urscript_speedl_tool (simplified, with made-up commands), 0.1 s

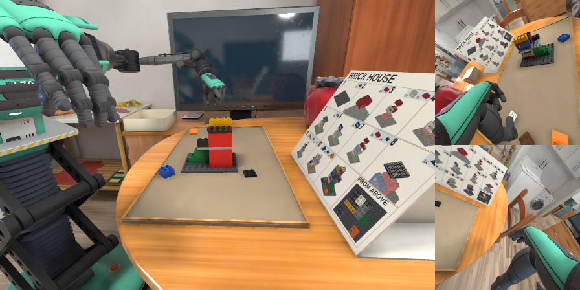R -182 48 273, 0 100 0, 91 0 -43, 96, tips 15 -12 123, 21 106 124, 4 107 126, -13 107 122, -28 104 102. L -25 159 893, 0 100 -1, -65 0 76, 20, tips 17 -23 106, 17 -71 108, 7 -44 74, -10 -40 66, -22 -39 59. Base. Camera 287, -1 34 94, 100 3 0

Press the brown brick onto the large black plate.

right: speedl(in_tool([0.000, 0.000, 0.000, 0.00, 0.00, 0.00]), a=5)
right: rq_move(0)
right: set_thumb([0.000, 0.000, 0.000])
right: set_index([0.000, 0.000, 0.000])
right: set_middle([0.000, 0.000, 0.000])
right: set_ring([0.000, 0.000, 0.000])
right: set_little([0.000, 0.000, 0.000])
left: speedl(in_tool([-0.097, 0.122, 0.131, 0.01, 0.02, -0.41]), a=5)
left: rq_move(202)
left: set_thumb([0.000, 0.000, 0.000])
left: set_index([0.000, 0.000, 0.000])
left: set_middle([0.000, 0.000, 0.000])
left: set_ring([0.000, 0.000, 0.000])
left: set_little([0.000, 0.000, 0.000])
set_base([0.000, 0.000, 0.00])
